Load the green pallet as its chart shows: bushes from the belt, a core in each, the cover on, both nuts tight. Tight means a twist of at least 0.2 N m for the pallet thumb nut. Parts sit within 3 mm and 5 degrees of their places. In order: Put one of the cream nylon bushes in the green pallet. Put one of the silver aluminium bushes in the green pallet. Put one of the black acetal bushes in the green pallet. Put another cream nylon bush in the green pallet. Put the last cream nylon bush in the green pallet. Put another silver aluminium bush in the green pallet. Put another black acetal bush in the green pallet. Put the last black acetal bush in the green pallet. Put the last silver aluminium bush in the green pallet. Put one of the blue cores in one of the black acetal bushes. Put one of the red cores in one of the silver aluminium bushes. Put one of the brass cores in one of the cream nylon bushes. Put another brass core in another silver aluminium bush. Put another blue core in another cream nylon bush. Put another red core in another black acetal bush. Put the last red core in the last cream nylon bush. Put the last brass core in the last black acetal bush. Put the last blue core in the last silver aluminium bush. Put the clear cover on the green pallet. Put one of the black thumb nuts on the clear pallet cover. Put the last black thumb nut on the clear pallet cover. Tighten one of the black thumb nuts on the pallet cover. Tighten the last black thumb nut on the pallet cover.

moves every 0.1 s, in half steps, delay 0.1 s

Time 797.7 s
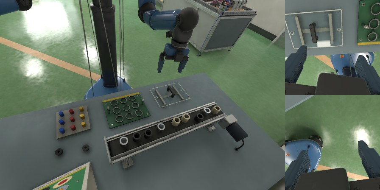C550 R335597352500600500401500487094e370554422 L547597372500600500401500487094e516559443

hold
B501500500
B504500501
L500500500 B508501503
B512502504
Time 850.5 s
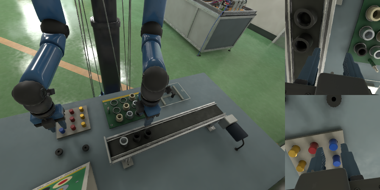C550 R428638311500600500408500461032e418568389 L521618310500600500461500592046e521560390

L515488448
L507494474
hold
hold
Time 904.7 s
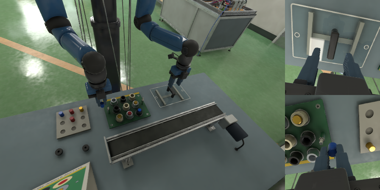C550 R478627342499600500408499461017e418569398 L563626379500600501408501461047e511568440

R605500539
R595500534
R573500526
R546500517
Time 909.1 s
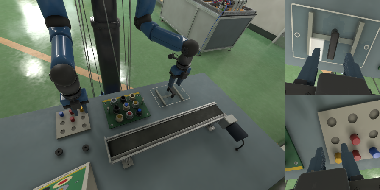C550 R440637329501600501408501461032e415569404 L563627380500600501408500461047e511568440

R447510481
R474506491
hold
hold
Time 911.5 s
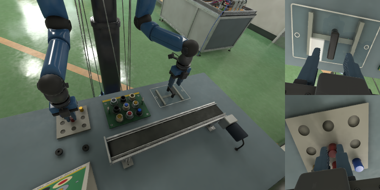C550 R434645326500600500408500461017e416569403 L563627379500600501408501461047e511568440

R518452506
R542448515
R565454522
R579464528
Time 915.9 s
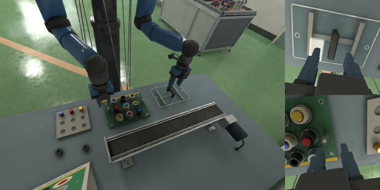C550 R465632341501600500408501461032e413569404 L563626379500600501408500461047e511568440

R404514486
R406516486
R406518488
R408518488
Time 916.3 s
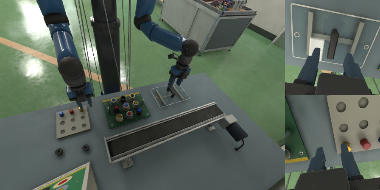C550 R444635339501600500408501461032e412568412 L563627379500600501408500461047e511568440

R426514490
R448510493
R474506497
R492502498
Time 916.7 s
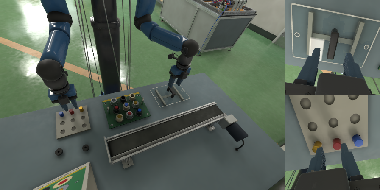C550 R429638337501600500408501461032e414568415 L563626379500600501408501461047e511568440

hold
hold
R498516500
R498532502
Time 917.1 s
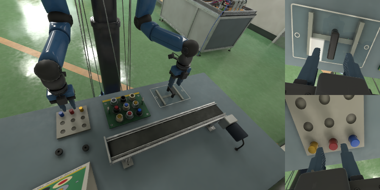C550 R429640337500600500408500461032e414568414 L563627380500600501408500461047e511568440

R498530502
R500522500
R500512500
hold
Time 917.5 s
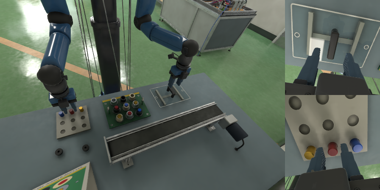C550 R429645337500600500408500461032e414568414 L563627379500600501408501461047e511568440

hold
hold
R500500500500500500468
hold
R500500500
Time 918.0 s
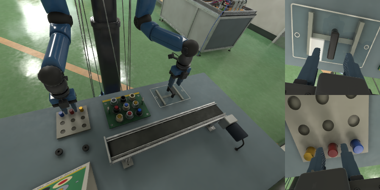C550 R429645337500600500408500461025e414568414 L563627379500600501408501461047e511568440

hold
hold
hold
R502488502
R504466502
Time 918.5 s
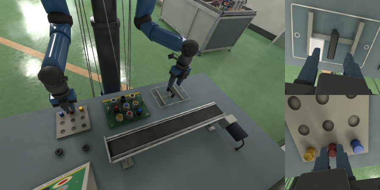C550 R429644337500600500408500461017e414568414 L563627379500600501408501461047e511568440

R520454507
R549456519
R573466530
R585478536
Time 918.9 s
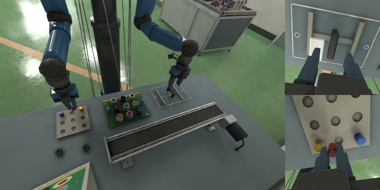C550 R437636340500600499408499461017e410567416 L563627379500600501408501461047e511568440

R591486538
R593490538
R593490538
R595490538
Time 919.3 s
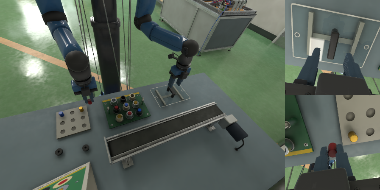C550 R459632349499600499408499461017e407568410 L563627379500600501408501461047e511568440

R595490538
R595488538
R595488538
R595490538
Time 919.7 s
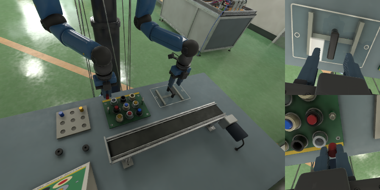C550 R477630357500600499408499461017e413569402 L563627379500600501408501461047e511568440

R595490536
R593488536
R583490532
R563492524
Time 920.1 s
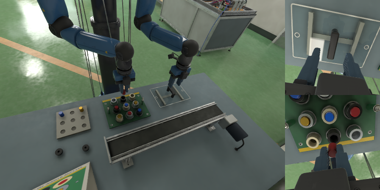C550 R497628364500600499408500461017e426568396 L563627379500600501408501461047e511568440

R536494515
R514498508
hold
hold
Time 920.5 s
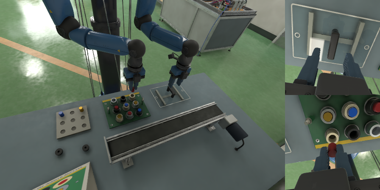C550 R504627367500600500408500461017e429568395 L563627380500600501408500461047e511568440

hold
R500518498
R500538496
R500544498
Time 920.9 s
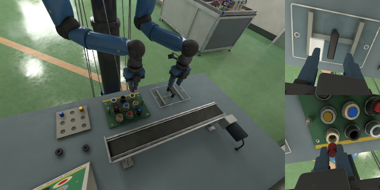C550 R504631367500600500408500461017e429568395 L563627380500600501408501461047e511568440

R500538500
R500530500
R500524500
R500520500
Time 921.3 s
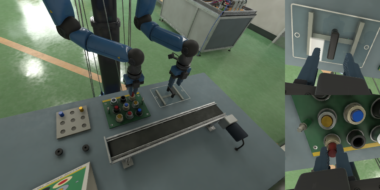C550 R504638367500600500408500461017e430568395 L563627379500600501408501461047e511568440

R500518500
R498512500
hold
hold
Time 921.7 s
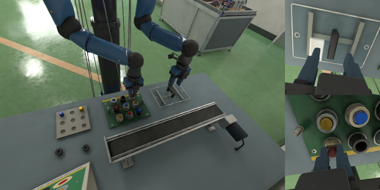C550 R504641367500600500408500461017e430568395 L563627379500600501408501461047e511568440

hold
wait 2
R500500500500500500515
hold
hold
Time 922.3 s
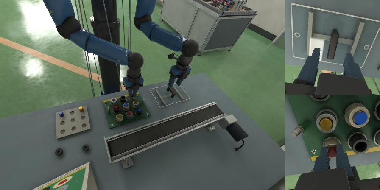C550 R504641367500600500408500461017e430568395 L563627379500600501408501461047e511568440

hold
hold
hold
R500496500
R496480498
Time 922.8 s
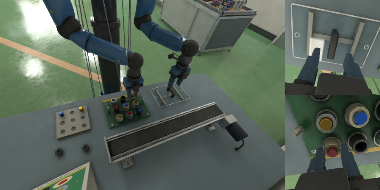C550 R504641367500600500408500461032e430568395 L563627379500600501408501461047e511568440

R488466496
R464468485
R435480474
R417492468
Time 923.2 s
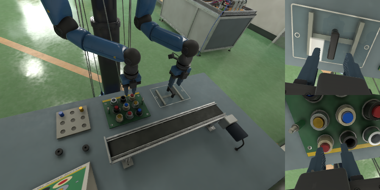C550 R494634363501600500408501461032e423569397 L563627380500600501408500461047e511568440

R409502464
R409506462
R409506462
R409506464
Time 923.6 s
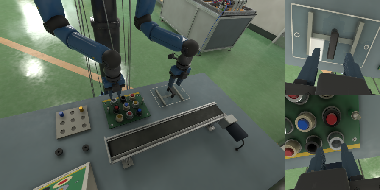C550 R476635355501600500408501461032e412569403 L563626379500600501408500461047e511568440

R409508464
R409508462
R409506462
R411506462
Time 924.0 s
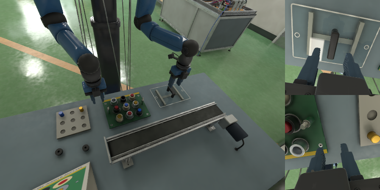C550 R456637348501600500408501461032e408568411 L563627380500600501408500461047e511568440

R413506464
R431504470
R451504479
R476502489
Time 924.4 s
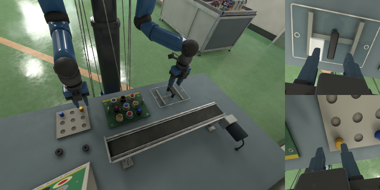C550 R441638342501600500408501461032e410567415 L563627379500600501408500461047e511568440

hold
hold
R500500500
R498504500
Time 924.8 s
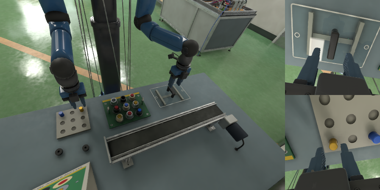C550 R440638341500600500408500461032e411567415 L563627379500600501408501461047e511568440

R498518502
R496530504
R498530502
R500524500
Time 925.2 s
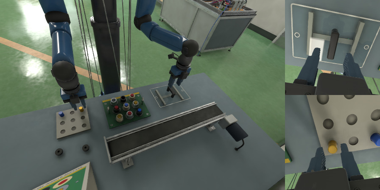C550 R439644342500600500408500461032e411568414 L563627379500600501408501461047e511568440

R500514500
hold
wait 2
R500498500500500500468
hold
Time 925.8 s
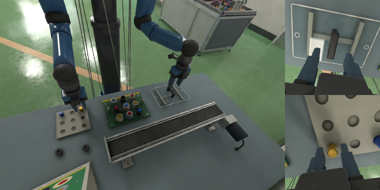C550 R439645342500600500408500461032e411568414 L563627380500600501408501461047e511568440

hold
hold
hold
hold
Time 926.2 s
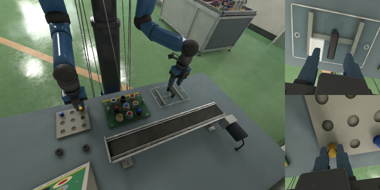C550 R439645342500600500408500461017e411568414 L563627379500600501408501461047e511568440

R502490500
R506472502
R522460509
R551458521
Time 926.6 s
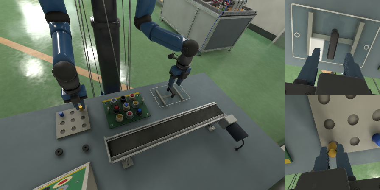C550 R442640342500600500408500461017e410567415 L563627379500600501408501461047e511568440

R573464528
R583474532
R587482534
R591482534
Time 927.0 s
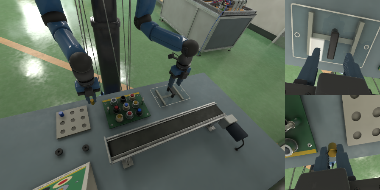C550 R461633350500600499408499461017e408568410 L563627380500600501408501461047e511568440

R589482536
R589482536
R589482536
R587482534
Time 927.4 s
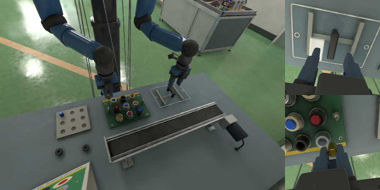C550 R479630357500600499408500461017e413569402 L563627379500600501408501461047e511568440

R575486528
R557488521
R534492513
R514496506
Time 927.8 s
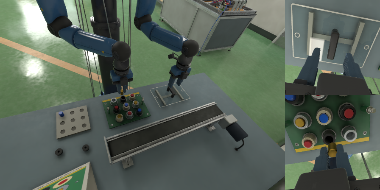C550 R492627362500600500408500461017e420569398 L563627379500600501408500461047e511568440

hold
hold
R500520500
R500540500
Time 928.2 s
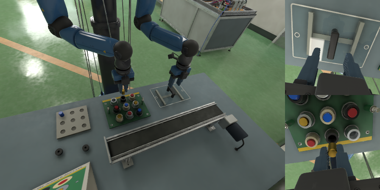C550 R491630362500600500408500461017e420569398 L563626380500600501408501461047e511568440

R502542500
R502536500
R500530500
R498524500
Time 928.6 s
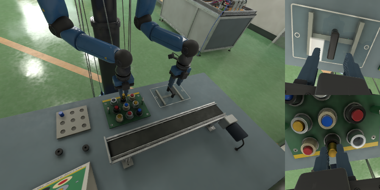C550 R492638362500600500408500461017e421569398 L563627379500600501408501461047e511568440

R500520500
R500518500
R500512500
hold
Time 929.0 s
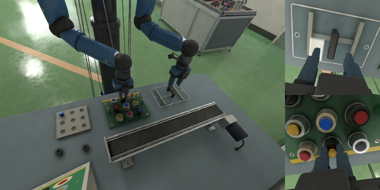C550 R492641362500600500408500461017e421569397 L563626379500600501408501461047e511568440

hold
R500500500
hold
hold
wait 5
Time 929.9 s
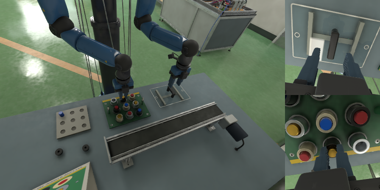C550 R492641362500600500408500461017e421569397 L563627379500600501408501461047e511568440

R500500500500500500515
hold
hold
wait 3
R498494500
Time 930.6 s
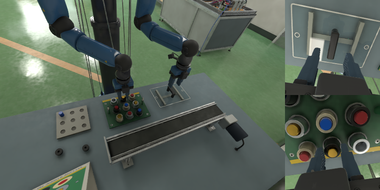C550 R492641362500600500408500461032e421569397 L563627379500600501408501461047e511568440

R494478498
R482466492
R449470479
R419484468
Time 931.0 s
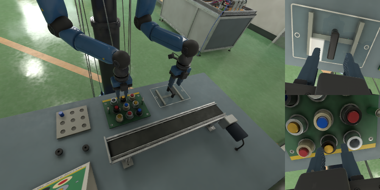C550 R486636359500600500408500461032e417569400 L563627379500600501408500461047e511568440

R405496462
R399504461
R397506459
R399506459
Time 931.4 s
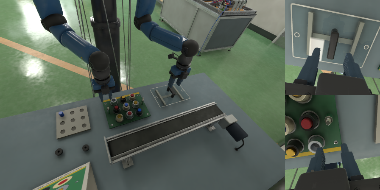C550 R465636351501600500408501461032e409568408 L563626379500600501408501461047e511568440

R399506459
R397506459
R397506459
R397506457
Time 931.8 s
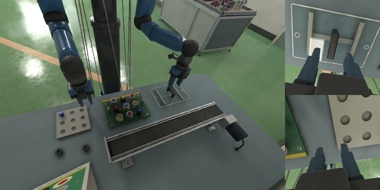C550 R442637342501600500408501461032e410567414 L563627380500600501408500461047e511568440

R397508459
R403506461
R423504468
R445504475
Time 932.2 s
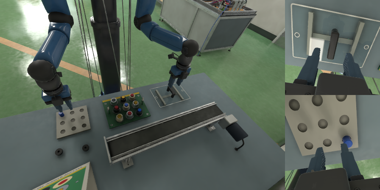C550 R421638333501600500408501461032e415568413 L563627379500600501408500461047e511568440

R472502487
hold
R498500500
hold
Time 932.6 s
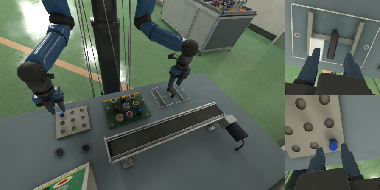C550 R419638332500600500408500461032e416568411 L563627380500600501408501461047e511568440

R500504500
R498518502
R498530502
R498530502
R500522500
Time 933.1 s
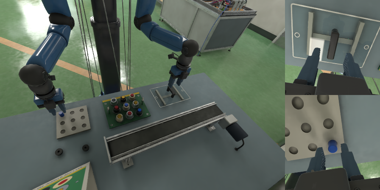C550 R418643333500600500408500461032e416568411 L563627379500600501408501461047e511568440

R500510500
hold
hold
R500500500500500500468
hold
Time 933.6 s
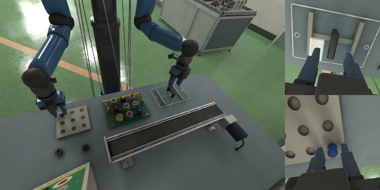C550 R418645333500600500408500461032e416568411 L563627379500600501408501461047e511568440

hold
hold
hold
hold
R500494502
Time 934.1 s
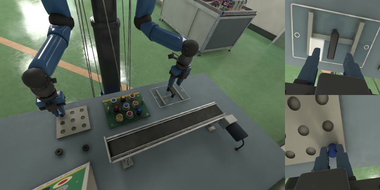C550 R418645332500600500408500461017e416568410 L563627379500600501408501461047e511568440

R506476504
R520458507
R551456519
R579464532
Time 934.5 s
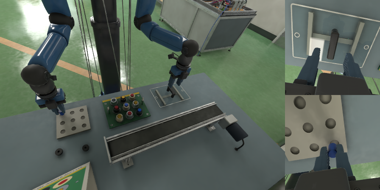C550 R422639334500600500408500461017e415568414 L563627379500600501408501461047e511568440

R593474538
R599480539
R601484539
R601484539
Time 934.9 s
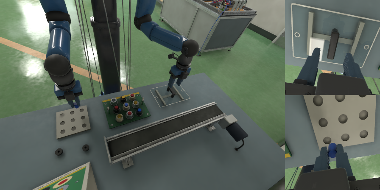C550 R445633343499600499408499461017e409567414 L563627380500600501408501461047e511568440

R601484539
R601482539
R599482539
R595484538
